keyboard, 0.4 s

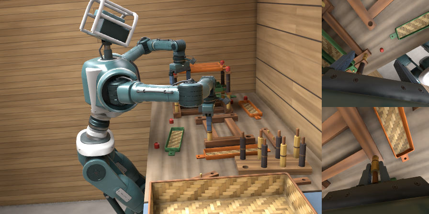R 179 583 1415, 0 100 0, -22 0 -98, 21. L 73 459 1748, -1 100 1, -75 0 -67, 110. Base. Camera 1478, -2 31 95, 100 8 0

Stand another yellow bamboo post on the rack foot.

R> z15
